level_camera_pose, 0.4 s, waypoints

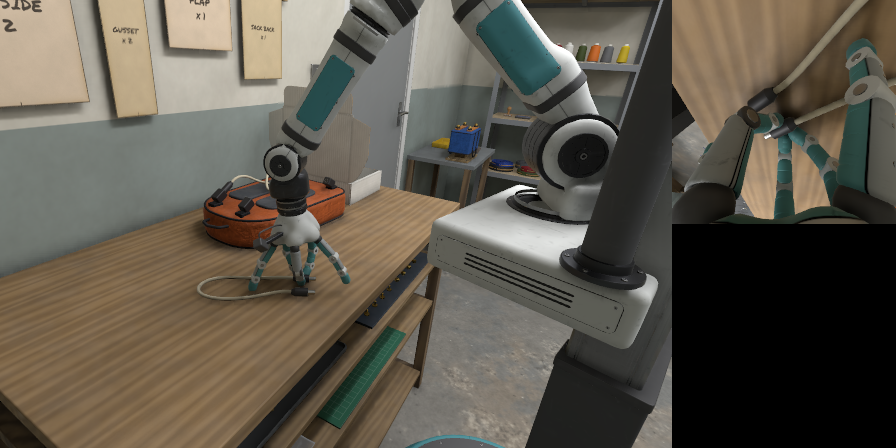R -52 430 715, 13 99 0, -3 0 100, 13, tips 0 -15 145, 98 -32 140, 7 12 145, -7 12 145, -93 -30 143. Base. Camera 452, 2 39 92, 100 -5 0
R487607429513599500497500600013t500500500i500500500m500500500r500500500l500500500 B500500500

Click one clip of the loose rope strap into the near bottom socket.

R489594440508600496490504599000t500526482i492502505m491479486r509480486l504501502
